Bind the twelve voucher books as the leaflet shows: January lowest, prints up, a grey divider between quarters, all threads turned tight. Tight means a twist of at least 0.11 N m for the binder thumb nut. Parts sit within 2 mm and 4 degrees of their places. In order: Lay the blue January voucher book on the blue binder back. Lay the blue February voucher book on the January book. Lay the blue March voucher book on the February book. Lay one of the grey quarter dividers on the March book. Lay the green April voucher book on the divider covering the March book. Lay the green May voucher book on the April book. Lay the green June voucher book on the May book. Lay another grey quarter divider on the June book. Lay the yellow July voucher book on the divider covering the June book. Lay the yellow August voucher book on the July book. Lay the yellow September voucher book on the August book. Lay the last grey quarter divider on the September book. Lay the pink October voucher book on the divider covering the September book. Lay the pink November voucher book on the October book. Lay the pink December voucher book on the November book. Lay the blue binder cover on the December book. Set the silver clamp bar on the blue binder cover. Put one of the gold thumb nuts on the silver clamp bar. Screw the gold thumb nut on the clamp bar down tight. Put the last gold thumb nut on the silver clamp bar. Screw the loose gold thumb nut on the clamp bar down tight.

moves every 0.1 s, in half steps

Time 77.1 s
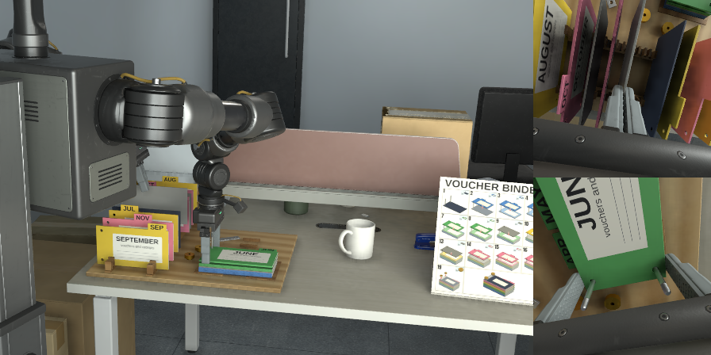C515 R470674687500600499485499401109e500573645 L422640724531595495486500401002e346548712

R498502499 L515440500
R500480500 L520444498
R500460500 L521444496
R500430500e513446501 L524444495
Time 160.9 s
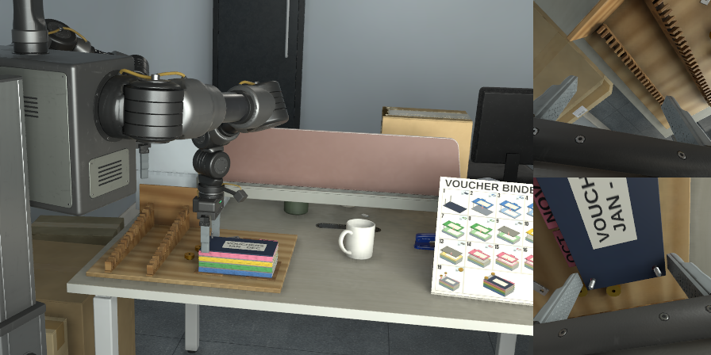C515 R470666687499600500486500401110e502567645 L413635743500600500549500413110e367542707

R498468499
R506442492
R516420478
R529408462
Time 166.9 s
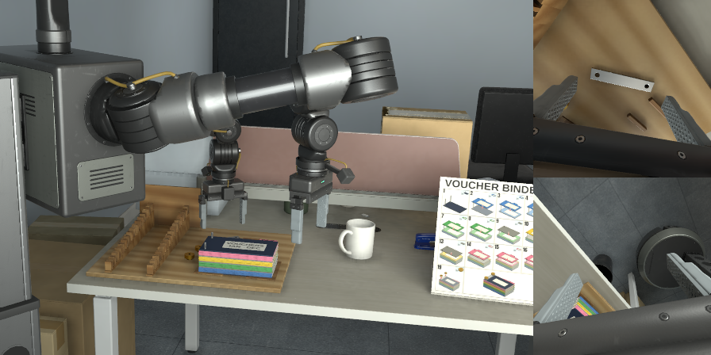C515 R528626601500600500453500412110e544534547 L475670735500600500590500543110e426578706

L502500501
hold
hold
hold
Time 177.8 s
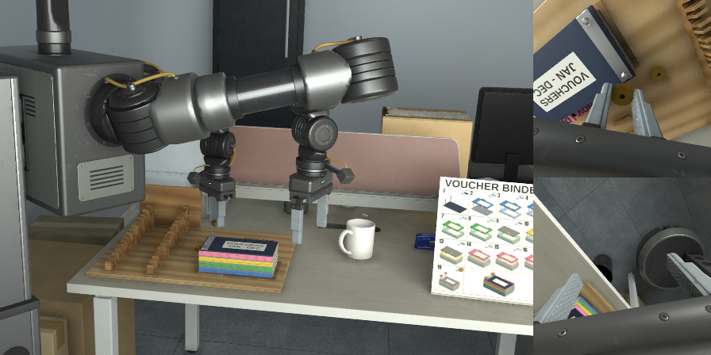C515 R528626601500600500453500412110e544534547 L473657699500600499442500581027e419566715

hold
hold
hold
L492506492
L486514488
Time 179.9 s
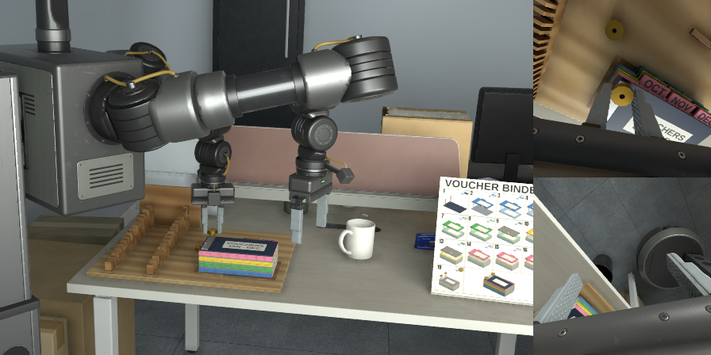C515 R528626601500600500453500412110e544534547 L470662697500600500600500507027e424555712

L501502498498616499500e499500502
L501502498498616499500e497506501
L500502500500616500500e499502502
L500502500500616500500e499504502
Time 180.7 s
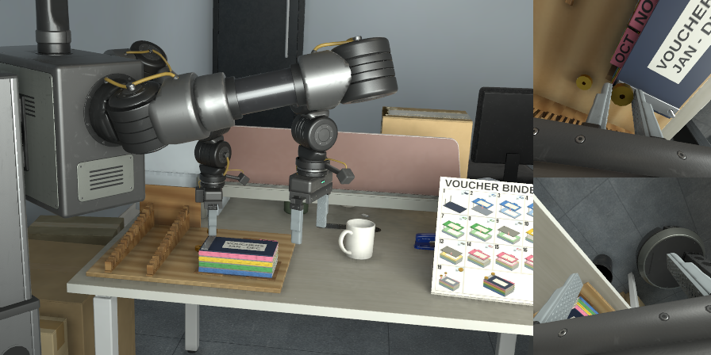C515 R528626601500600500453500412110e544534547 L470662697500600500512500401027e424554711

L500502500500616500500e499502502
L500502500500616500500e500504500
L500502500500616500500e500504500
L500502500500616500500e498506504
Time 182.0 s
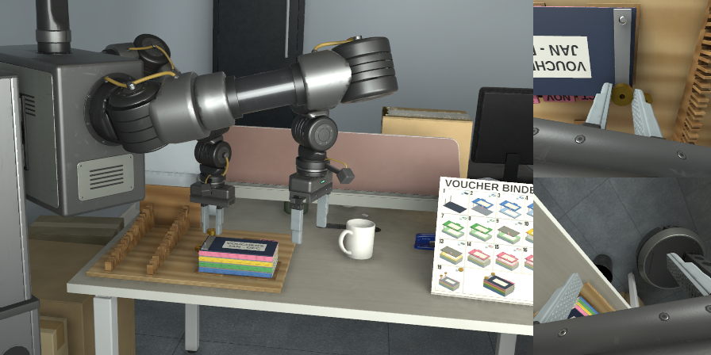C515 R528626601500600500453500412110e544534547 L470662697500600500406500535027e426550709

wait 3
L500502500500498500510
L500502500500490500509
L500502500500454500500
L500502500500416500500
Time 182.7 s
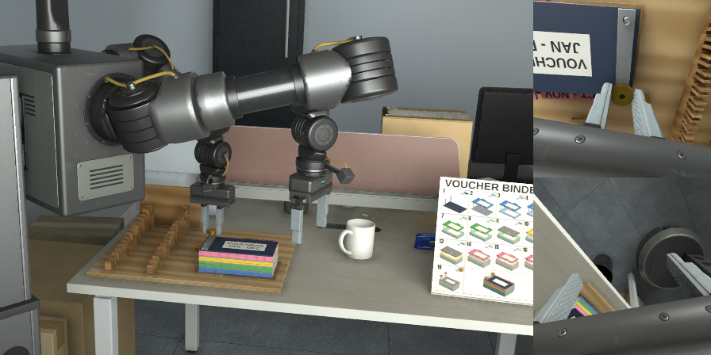C515 R528626601500600500453500412110e544534547 L470662697500600500403500524027e426551710

L500502500500392500500
L500502500500386500500
L500502500500384500500
L500500500500386500500
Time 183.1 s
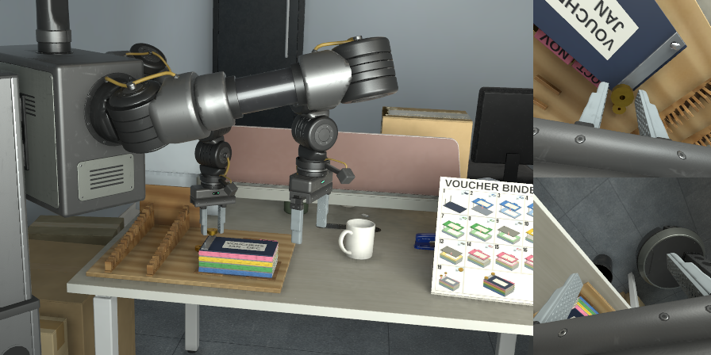C515 R528626601500600500453500412110e544534547 L470662697500600500414500450036e423557712

L500500500500388500500
L500500500500388500500
L500500500500386500500
L500500500500388500500
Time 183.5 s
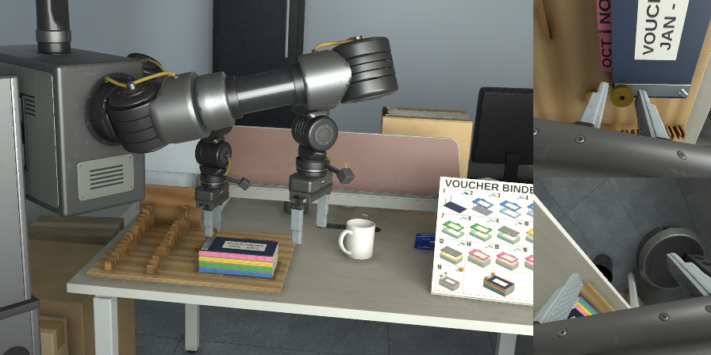C515 R528626601500600500453500412110e544534547 L471662697500600500476500403036e420563714

L498500499500388500500
L499500502502388501500e495520502
L500500500502388501500
L501500498500388500500
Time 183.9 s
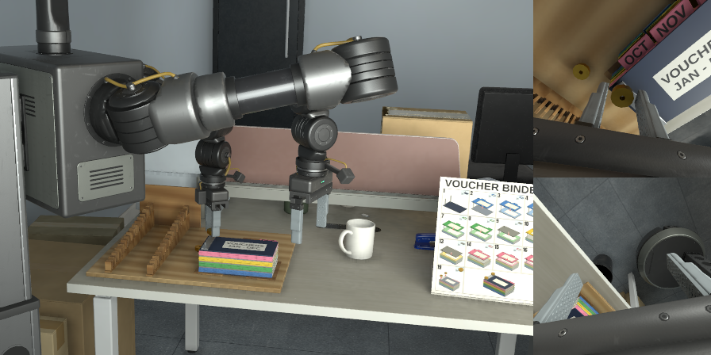C515 R528626601500600500453500412110e544534547 L470662697500600500551500414036e419567715

L499500497500386500500e496512500
L499500502500386500500e500502500
L500500500500386500500e503494499
L498502499500388500500
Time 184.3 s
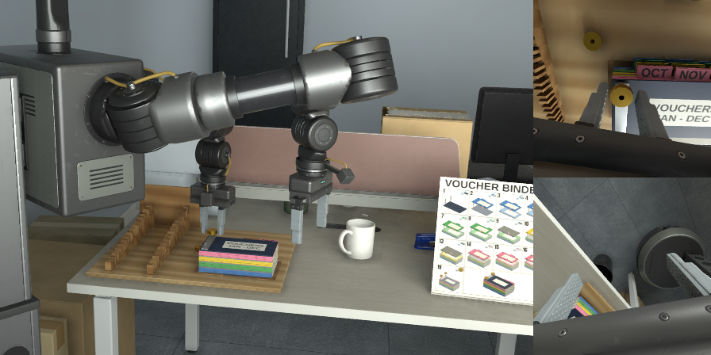C515 R528626601500600500453500412110e544534547 L470662697500600500597500477036e418569715

L500498500500388500500e500500500
L500502500500388500500e503498499
L500500500500388500500e503494499
L498500499500388500500
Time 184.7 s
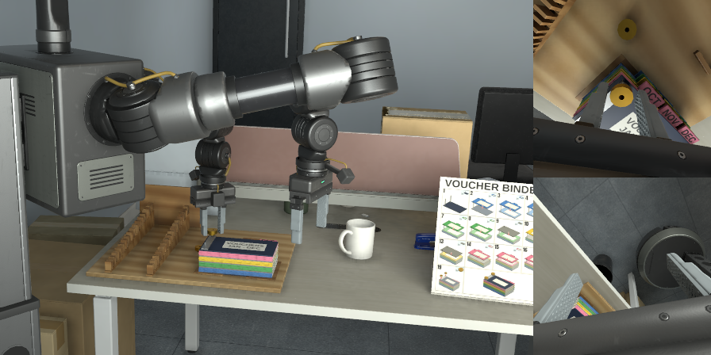C515 R528626601500600500453500412110e544534547 L470663697500600500585500553036e418569715

L500498500500388500500e497498501
L500502500500388500500e503500499
L500498500500386500500e504490500
L498500499499394502483
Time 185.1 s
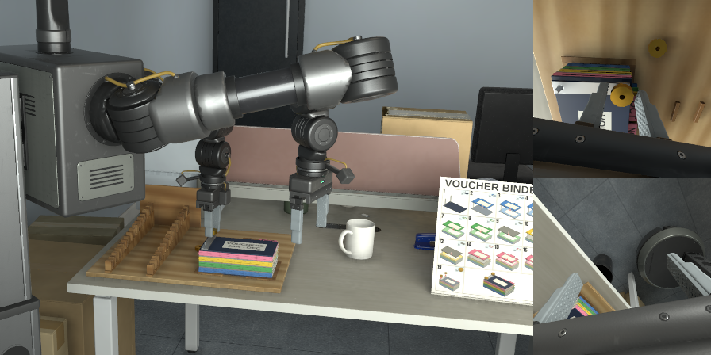C515 R528626601500600500453500412110e544534547 L470662697500600500522500597036e418569715

L500498500500432500500
L500500500500480500500
L500500500500540500500
L500500500500584500500e508476497
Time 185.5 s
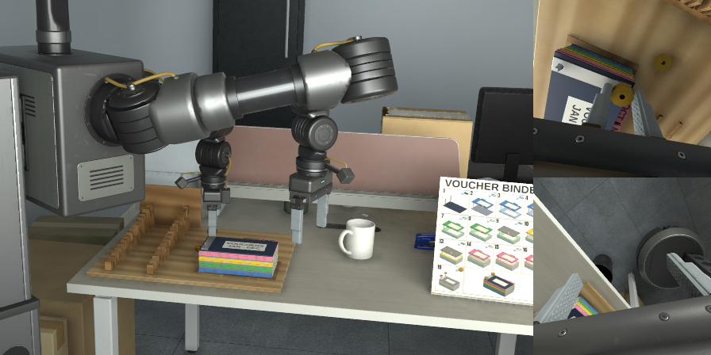C515 R528626601500600500453500412110e544534547 L470662697500600500503500600027e418570715

L500500500500608500500
L500500500500614500500
L500500500500614500500
L500500500500614500500e511470494
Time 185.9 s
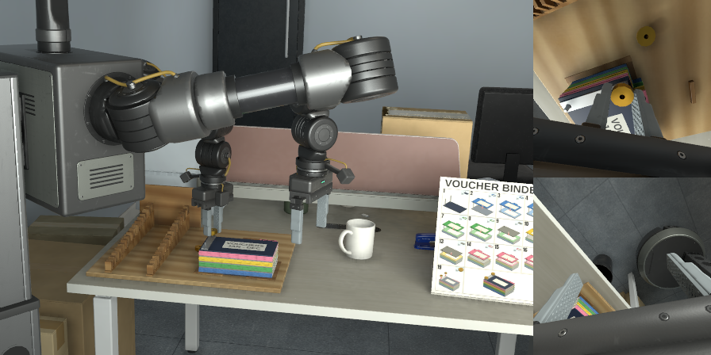C515 R528626601500600500453500412110e544534547 L470662697500600500572500570027e420564715

L500500500500614500500
L500500500500612500500
L500500500500612500500
L500500500500612500500e515466489
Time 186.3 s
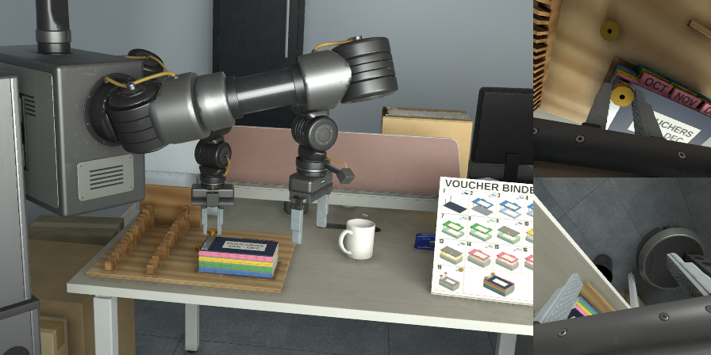C515 R528626601500600500453500412110e544534547 L470662697500600500600500498027e422559713

L500500500500612500500
L502500501500614500500e509484495
L502500501500614500500
L502500501500612500500e502500501
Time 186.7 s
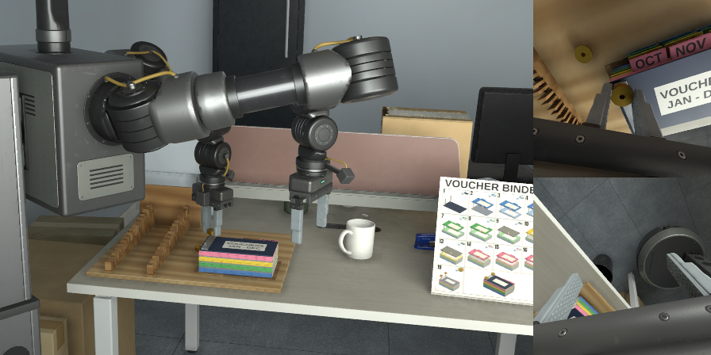C515 R528626601500600500453500412110e544534547 L470662697500600500575500434027e424554711

L502500501500614500500e499504502
L502500501500612500500
L502500501500612500500e501502498
L502500501500614500500e499502502
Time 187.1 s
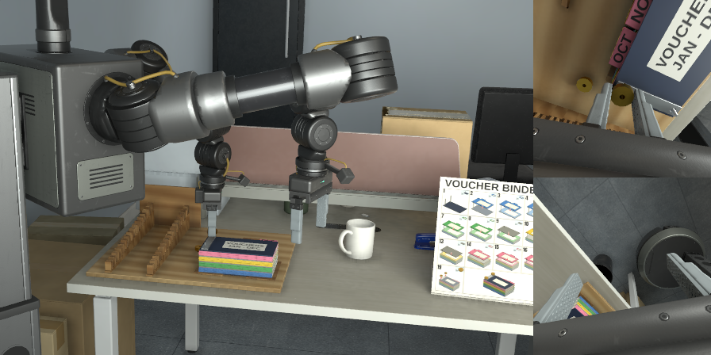C515 R528626601500600500453500412110e544534547 L470662697500600500496500400027e424554711

L503500499498612499500e498502504
L503500499498612499500e499502502
L503500499500612500500e502498501
L501500498500612500500e499502502
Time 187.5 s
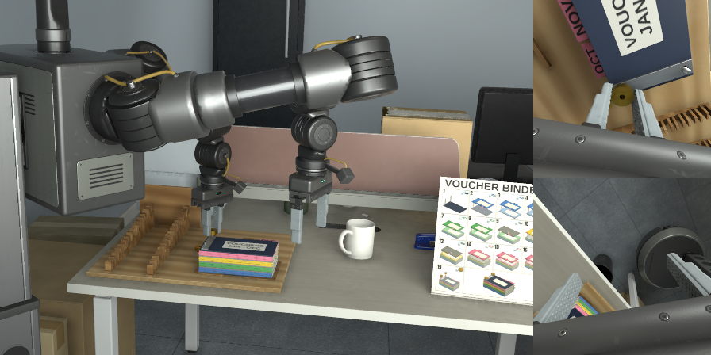C515 R528626601500600500453500412110e544534547 L470662697500600500427500432027e424554711

L501500498500614500500
L501500498498614499500
L501500498498614499500
L501500498500606500500
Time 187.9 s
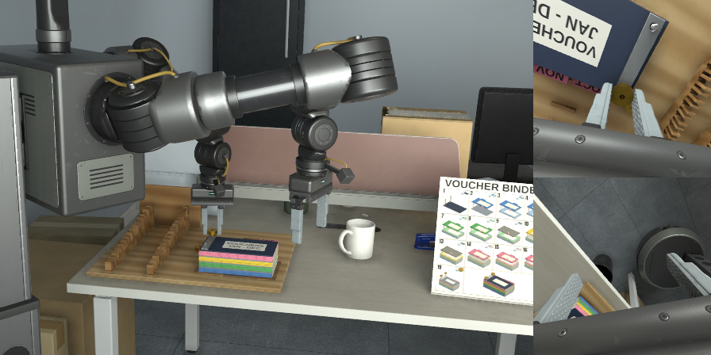C515 R528626601500600500453500412110e544534547 L470662697500600500400500505027e426551710

L501500498500568500500
hold
hold
L501500498500500500500
hold
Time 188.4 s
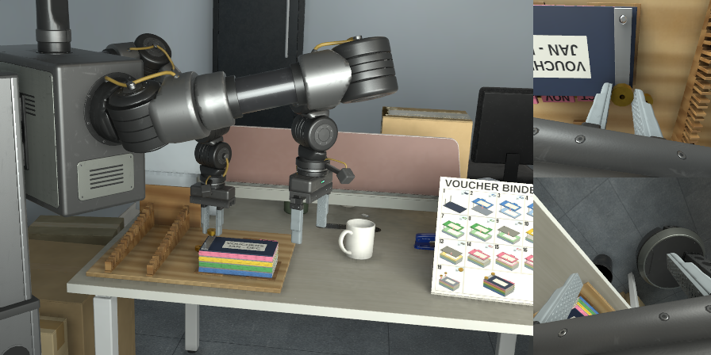C515 R528626601500600500453500412110e544534547 L470662697500600500406500535027e427549708

L501500498500500500510
L501500498500500500509
L501500498500476500500
L500500500500434500500
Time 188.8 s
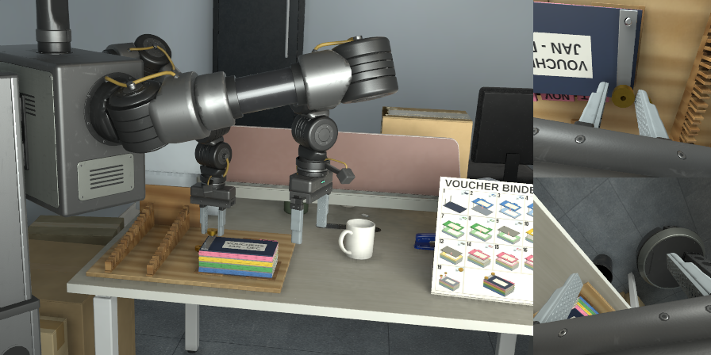C515 R528626601500600500453500412110e544534547 L471662697500600500403500524036e427550709

L499500502500400500500
L499500502500390500500
L497500501500388500500
L498500499500386500500
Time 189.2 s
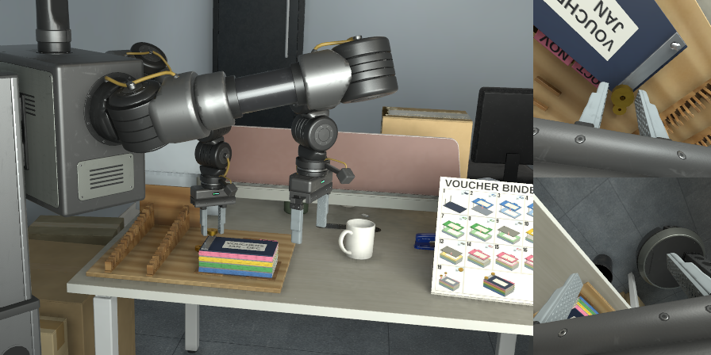C515 R528626601500600500453500412110e544534547 L470663697500600500413500450036e424555712

L498500499500386500500
L500500500500388500500
L499500502500388500500
L500500500500388500500
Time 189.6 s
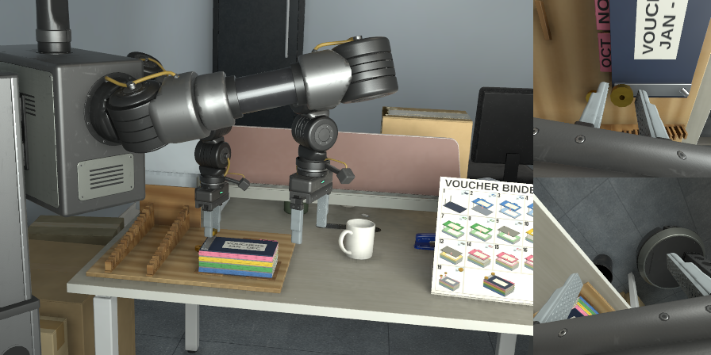C515 R528626601500600500453500412110e544534547 L470663697500600500465500406036e421561714

L500500500502388501500
L500500500499388502500
L500500500500386500500
L500500500500388500500
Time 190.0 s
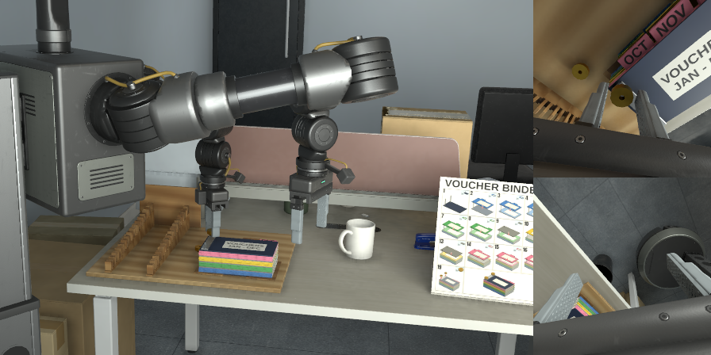C515 R528626601500600500453500412110e544534547 L470662697500600500551500414036e419567715

L498500499500390500500e495516502
L500500500500388500500e500504500
L500500500502388501500e501502498
L500500500500388500500e503498499
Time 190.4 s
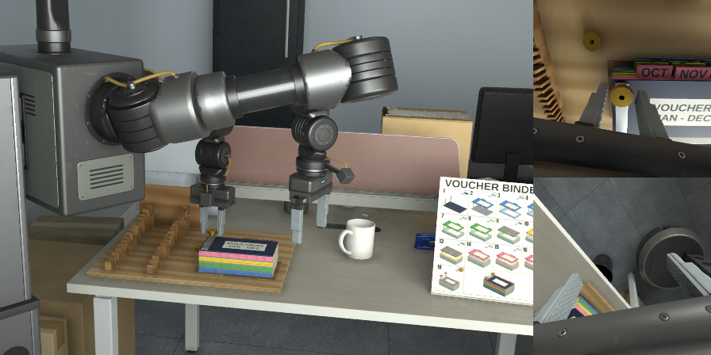C515 R528626601500600500453500412110e544534547 L470662697500600500597500475036e418569715

L500500500500388500500
L500500500500388500500e503498499
L498500499499388502500
L500498500500388500500e504492500
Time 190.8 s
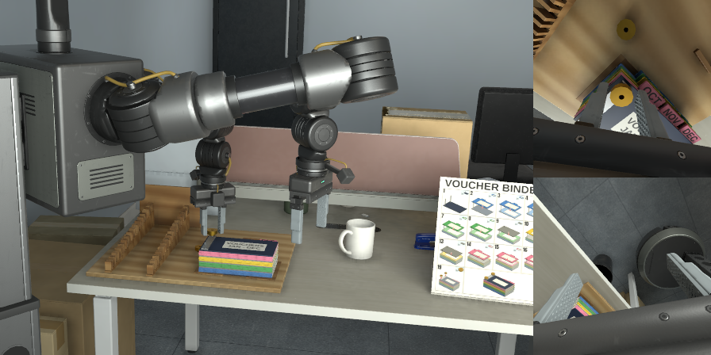C515 R528626601500600500453500412110e544534547 L470662697500600500586500551036e418570715

L498500499500388500500
L500498500500386500500e504492500
L500500500500386500500
L500500500500388500500e503496499
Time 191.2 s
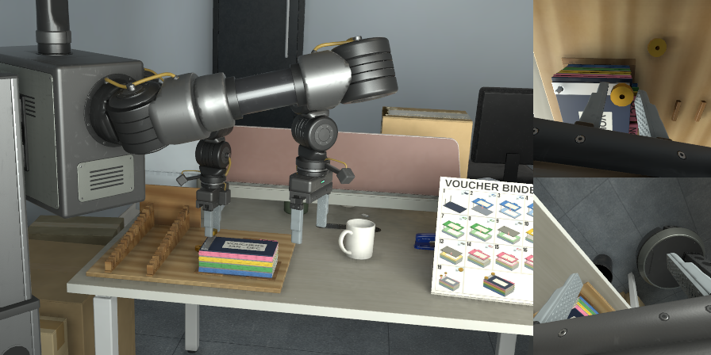C515 R528626601500600500453500412110e544534547 L470662697500600500525500597036e418569715

L498500499500412500483
L500498500500454500500
L500500500500510500500e503492499
L501500498500564500500e508480497
